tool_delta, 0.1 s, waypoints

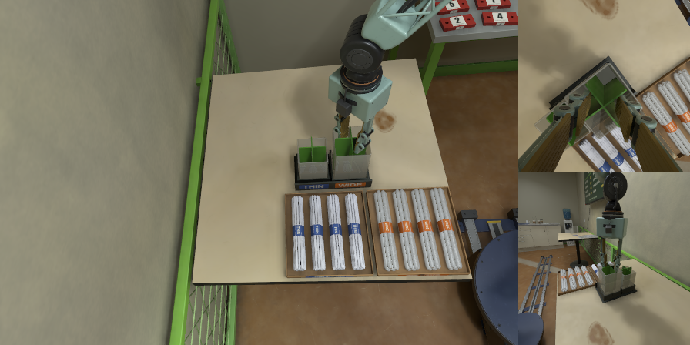R 138 896 598, 0 100 0, 69 0 -72, 46. Camera 1070, -12 86 49, 99 13 0

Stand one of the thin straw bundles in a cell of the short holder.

R499501467500500499500
